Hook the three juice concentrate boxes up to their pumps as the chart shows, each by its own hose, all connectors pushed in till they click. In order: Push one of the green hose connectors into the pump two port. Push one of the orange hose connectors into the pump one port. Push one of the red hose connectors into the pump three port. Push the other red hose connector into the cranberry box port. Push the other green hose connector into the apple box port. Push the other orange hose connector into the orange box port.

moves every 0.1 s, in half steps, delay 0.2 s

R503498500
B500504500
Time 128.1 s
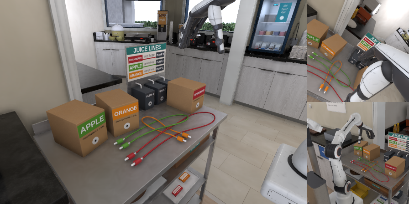C526 R544527416501600500428501569136t521485675i530648677m506649678r482650673l460647646e662495358

B501514500
R499500498 B502527500
B503539500
B503550500
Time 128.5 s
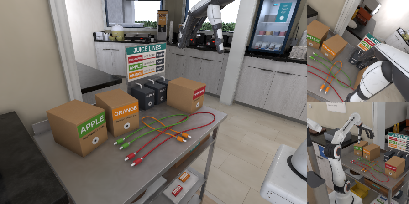C526 R541527412500600499428501569136t521485675i530648677m506649678r482650673l460647646e658495354

B503557501
B504561501
B504561500
B504558500
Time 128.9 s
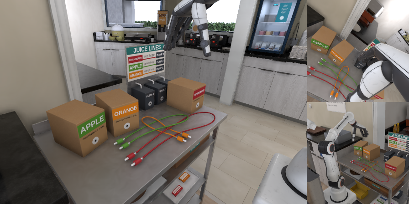C526 R525527398500600499428501569136t521485675i530648677m506649678r482650673l460647646e645495342

B503553500
B502544500
B502533500
B501520501
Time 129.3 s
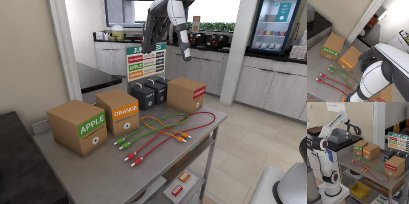C526 R505527380501600500428501569136t521485675i530648677m506649678r482650673l460647646e623495322

hold
hold
hold
hold
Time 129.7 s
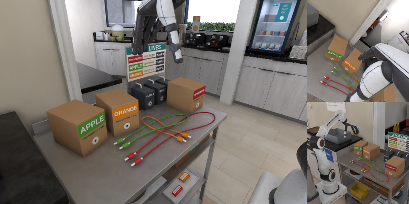C526 R502527376501600500428501569136t521484675i530648677m506649678r482650673l460647646e619495318

hold
hold
hold
hold
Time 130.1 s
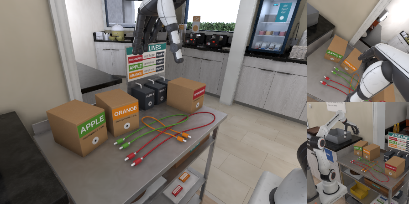C526 R502527376501600500428501569136t521484675i530648677m506649678r482650673l460647646e620495319

Ri498500500m500486500r500495501
Ri495500500m500451489r500467498l502482507
Ri493500499m502422457r502419471l506440504
Ri494500499m503431436r503416436l510412472
Rm503464446r503447427l508431436
Rr501486451l503469439
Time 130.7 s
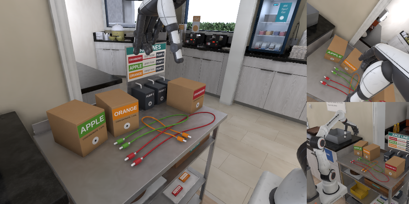C526 R502527376501600500428501569117t521485675i525648677m505598665r483610669l462624654e620495319

Rm500497490r501500482l501497468
Rm501500493r500501495l500501490
Rr501500498l501501496
R509506508498506501500t500505501i500488502r500500498l501501496
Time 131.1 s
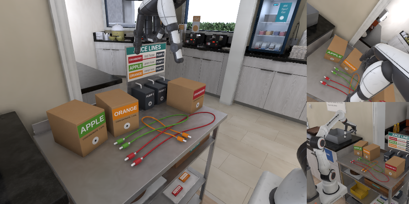C526 R502527376501600500428501569099t521484675i522648676m508561609r486557596l469555589e620495319

R526522523497518500500t500510501i500482502
R545540541496530501500t500512501i500482501l500500499
R563556557494542502500t500513500i500487500
R573566567494550502500t499512500i499487500
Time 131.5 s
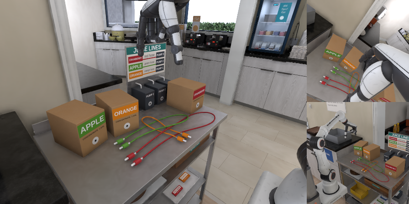C526 R504529379501600498432502573089t522489676i522637678m509562605r486557594l470555585e621495318

R574570569494552502500t499513500i499486500
R576570570496554501500t500513500i500487496
R577572572497554500500t500512500i500488488
R576570570499554498500t501511500i502488480
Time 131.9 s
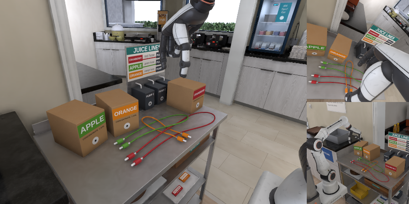C526 R520545394496600492466506594061t521507677i521617678m509562605r486557594l469555585e625496313

R576572570499554498500t500509495i502489483
R576572570502552499500t500510489i502489491
R574570569502550499500t500509484i501489498
R576572570503552498500t500505490i501495500
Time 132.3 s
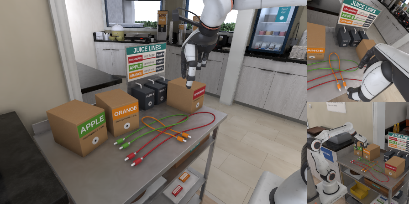C526 R534559407492599492501508600041t522520676i523601659m509562605r486557594l469555585e623496312

R574572571503552498500t502507488i501495500
R573572570504550499500t502510493
R574572569506548498500t502511494
R574572569508546497500t501508498
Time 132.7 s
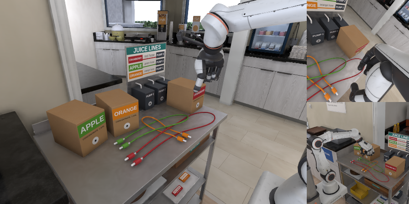C526 R552576424489599496542509590024t523531658i525592657m509562605r486557594l469555585e615494317

R573572570508546497500
R572570568509546498500
R573570570509544498500t500502500
R573570570510542497500
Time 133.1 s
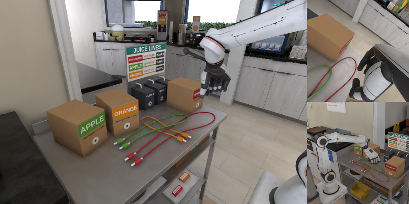C526 R566590438488599502567506574014t524541654i525590657m509562605r486557594l469555585e608494325

R570570570512542499500t500499500
R568572566513540500500t500500499i500497499m500500499r500500499l501500499
R563574560514534499500t500501500i500499500m499500500r500500501l501500500
R547570544512526499500i500498499r500500499
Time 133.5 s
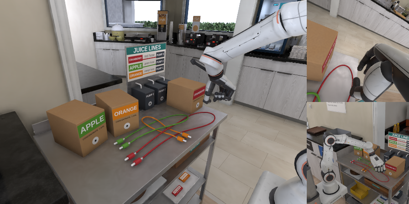C526 R583608455490599512589503545013t524542654i525590657m509562605r486557594l469555585e600498346

R527562525506514498500i500501500r500500501
R510544510503506498500m500500501
R501522502
hold
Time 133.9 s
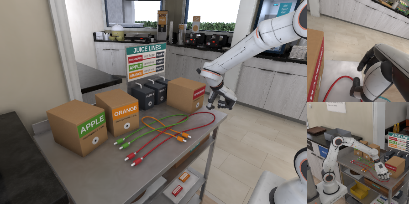C526 R592621464493598518595501531011t524543654i525589656m508562605r486557593l470555585e597501356

hold
hold
hold
hold
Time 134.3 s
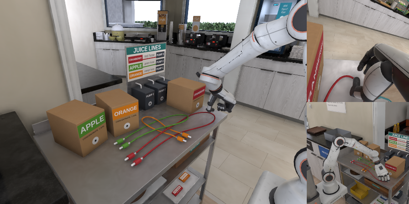C526 R592624464494598519595500530011t524543654i525590656m509562606r486557594l470555585e596502358

R500496500
hold
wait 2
R501514504503498500500
R500530510t500505499i500496499m500500498r500500498l500500499
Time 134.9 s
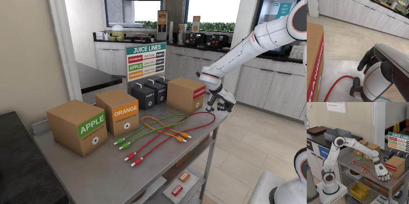C526 R592624464494598519595500530011t524543654i525590656m509562606r486557594l470555585e596502358

R500536510t500502500i500498500m500499500r500500499l500501500
R501532507500498500500t500504499i500496499m500500499l500500499
R501526502t501509497i501491497m500500496r500501497l500501497
R500520497t500499500i500499500m500501501r500500501l501500500
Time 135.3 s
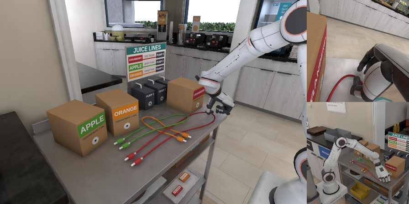C526 R592630466494598520595500531007t524546654i525588656m509561605r486557593l470556584e595504361

R500510497t501504499i501495499m500500499r500500499l501500499
Rt499495503i499504503m500500503r500500503l500500502
Rt499495503i499504502m500500502l500500501
Rt499494503i499506502
Rt499500502i499500502
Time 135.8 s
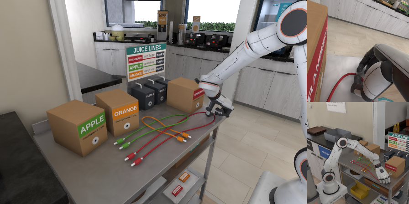C526 R592633466493598520595500532000t525551652i526583655m509562603r486557592l470556583e595505363

R500504497t500504502i500497502
R500502497500500500500i500497501
Rt500504500i501495500
Rt500503500i501495500
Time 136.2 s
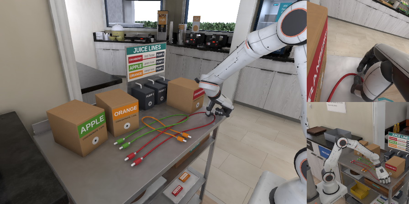C526 R592632467493598520595500532002t524550654i525584656m509562605r486557594l470556584e595505363

hold
Rt500502501i500496501
Rt500502501i500496501
Rt499503500i500495500
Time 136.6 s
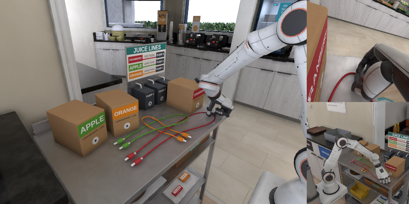C526 R592633466493598520595500532000t525555654i527578656m509562605r486557594l470556584e595505363

R500500497t500504500i501495499
R498496497t499500500i500498499
R487492493500502500500t500504498i501495497m500500499r500500499l500500499
R473486488t501508496i502491495m500500496r500500496l501500496
